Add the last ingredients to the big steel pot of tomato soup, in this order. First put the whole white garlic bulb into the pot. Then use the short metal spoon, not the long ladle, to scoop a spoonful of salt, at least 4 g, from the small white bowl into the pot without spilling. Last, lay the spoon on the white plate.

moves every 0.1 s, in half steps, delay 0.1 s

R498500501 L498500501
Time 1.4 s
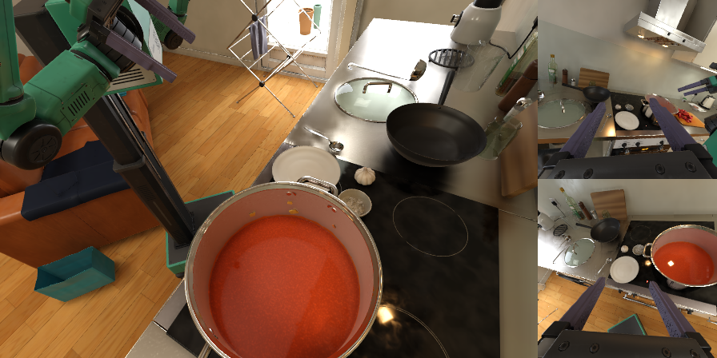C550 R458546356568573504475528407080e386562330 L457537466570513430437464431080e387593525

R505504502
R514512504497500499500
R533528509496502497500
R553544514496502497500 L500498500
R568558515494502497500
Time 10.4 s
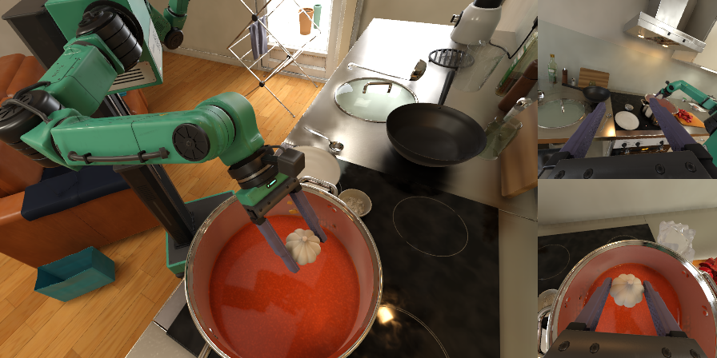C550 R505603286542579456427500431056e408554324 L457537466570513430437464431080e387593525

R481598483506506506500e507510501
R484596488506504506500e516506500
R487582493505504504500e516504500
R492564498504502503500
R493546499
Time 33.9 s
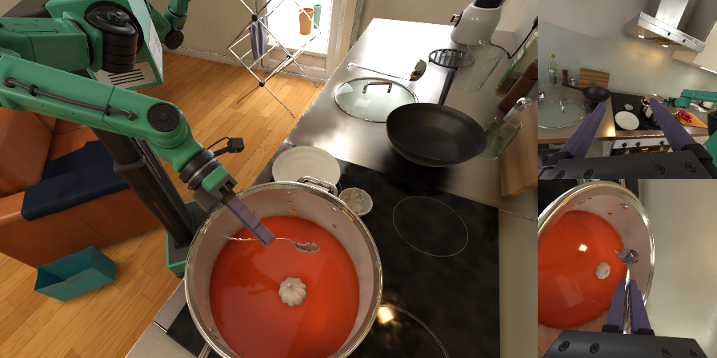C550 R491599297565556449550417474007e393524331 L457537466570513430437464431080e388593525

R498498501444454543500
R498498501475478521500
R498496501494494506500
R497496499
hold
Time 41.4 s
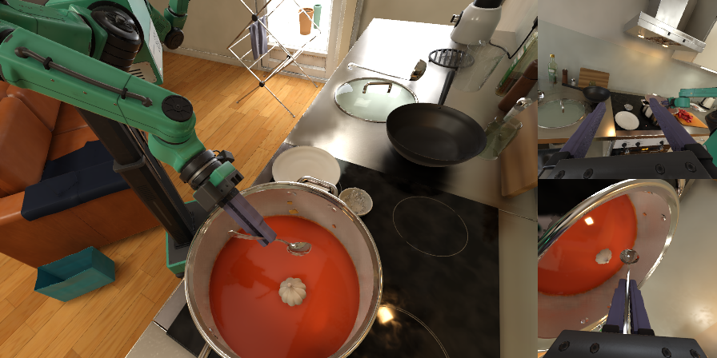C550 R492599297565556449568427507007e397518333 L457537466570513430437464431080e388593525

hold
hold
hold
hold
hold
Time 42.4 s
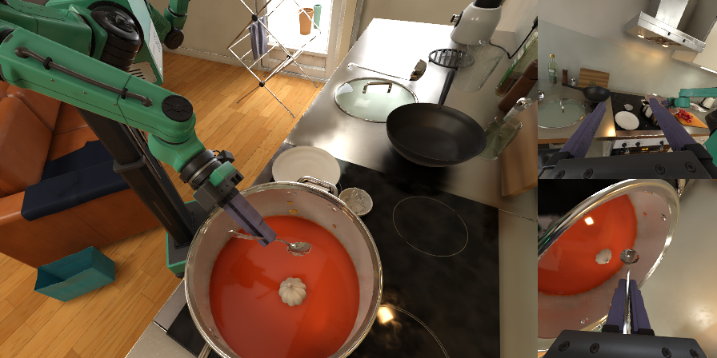C550 R492599297565556449568427507007e397518333 L457537466570513430437464431080e388593525

hold
hold
R497498502530526476500
R497498502561552453500
R498498501571560442500
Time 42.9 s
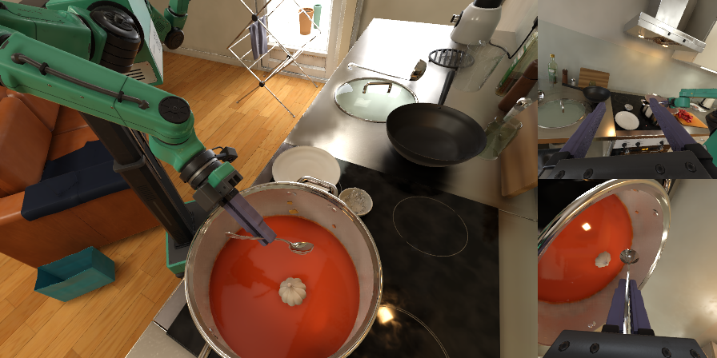C550 R492599297565556449553418478007e393523331 L458537466570513430437464431080e388593525

R497498499571560442500
R498498501572560444500
R499496503565556448500
R502488508536536471500
R507478517509514495500
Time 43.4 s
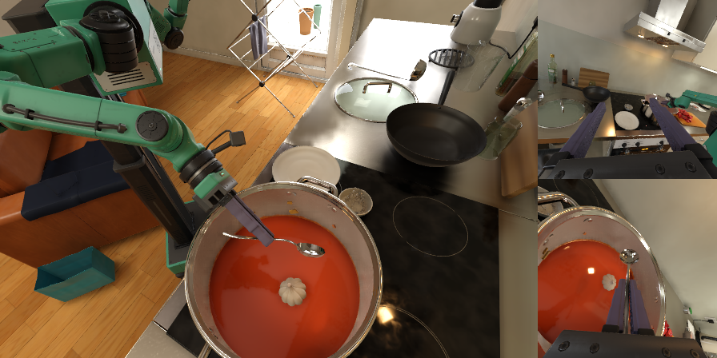C550 R492598297565556448491437422007e386538330 L457537466570513430437464431080e388593525

R521462534492506511500e532502487
R534450550485506518500
R546452566486506519500
R554462577486504517500
R557478583489504513500
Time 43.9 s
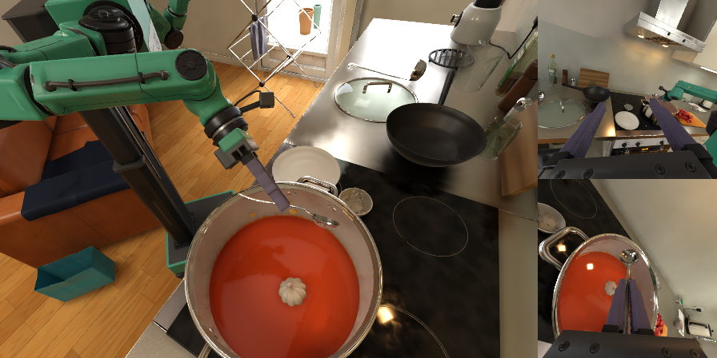C550 R502587312553559439497429429007e403539324 L457537466570513430437464431080e388593525

R558492584490504510500
R559500586491504509500
R558506584490504510500
R556520581486504517500
R550538578484506520500
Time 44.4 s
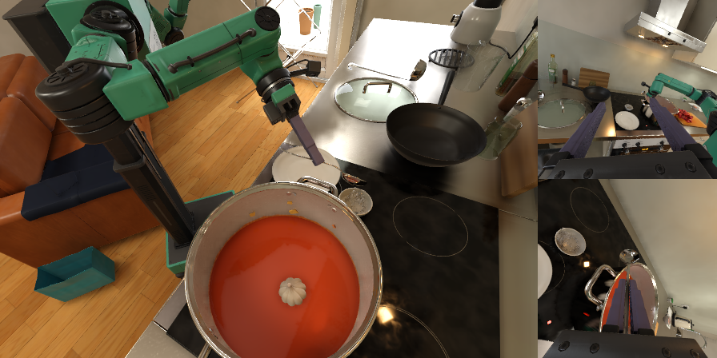C550 R519589334543559431503423436007e437549329 L457537466570513430437464431080e388593525

R540552567481508524500
R529560552479508528500e593530577
R520566539477508529500e578518578
R514566529478506526500e563516577
R506570519481506527500e552518577
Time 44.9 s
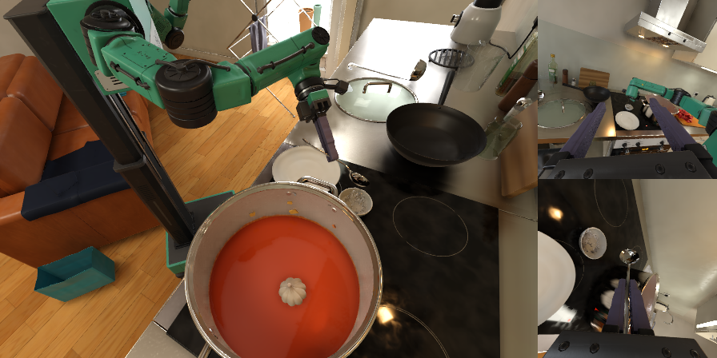C550 R527606347522551417520414452007e461557349 L458537466570513430437464431080e387593525

R505566513482508526500e546518582
R500550509486506519500e534514570
R498530505491504512500e520508548
R498514501497502506500
R496504497499500503500
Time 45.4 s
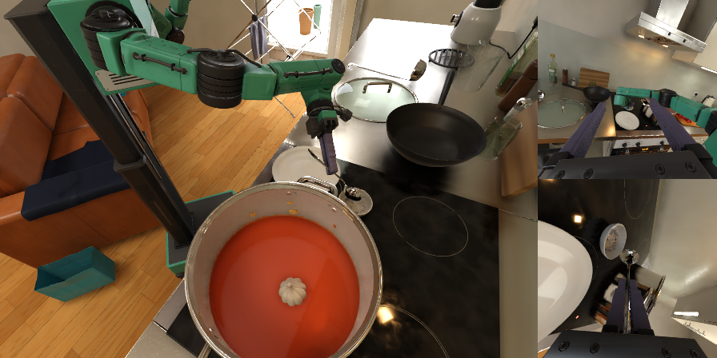C550 R528618350509543410532413461007e469560365 L458537467570513430437463431080e388593525

hold
R497498499
hold
hold
hold
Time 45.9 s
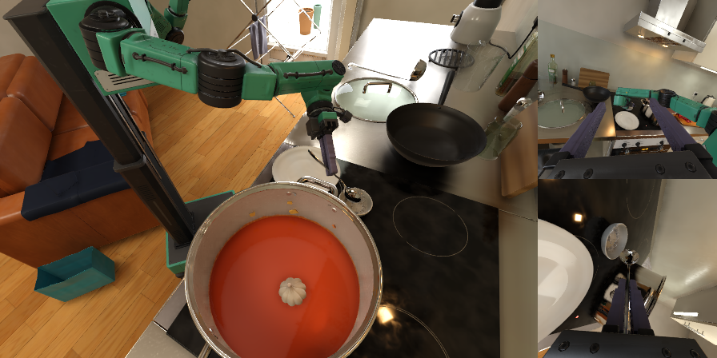C550 R528618349509544410532414461007e469560365 L458537466570513430437464431080e388593525

hold
hold
hold
hold
hold
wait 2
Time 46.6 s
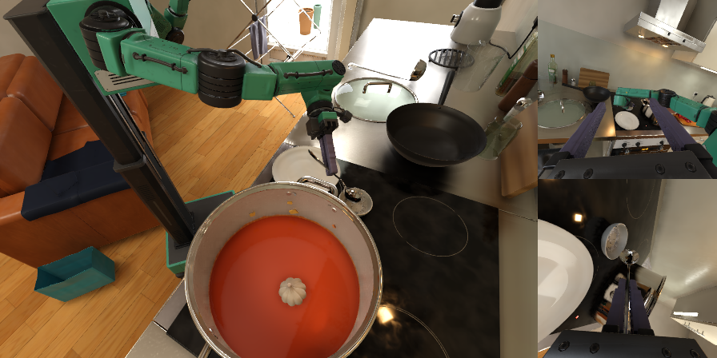C550 R528618349509544411532414461007e469560365 L457537466570513430437464431080e388593525

hold
hold
hold
hold
hold
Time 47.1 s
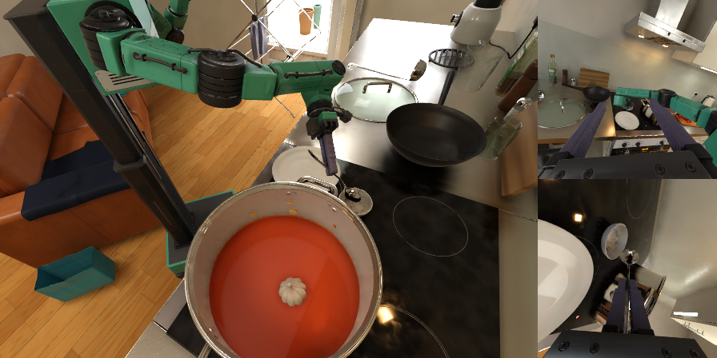C550 R528618349509544411532414461007e469560365 L457537466570513430437464431080e388593525

hold
hold
hold
hold
hold
hold
